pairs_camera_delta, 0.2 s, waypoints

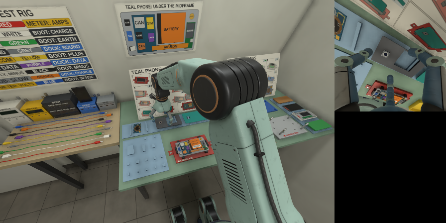R -26 41 720, 0 70 71, 97 -17 17, 89, tips 0 -53 147, 46 26 147, -45 26 147. Base. Head -14 46. Camera 1396, 0 -70 -72

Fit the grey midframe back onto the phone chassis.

position x=+1 y=+1 z=+1 rotation rx=+0.0 ry=+0.2 rz=+0.2 grip=+1 thumb thumb_x=+0 thumb_y=+0 thumb_z=+0 index index_x=+0 index_y=+1 index_z=+0 middle middle_x=+0 middle_y=+0 middle_z=+0 | head pan=-0.1 tilt=+0.0
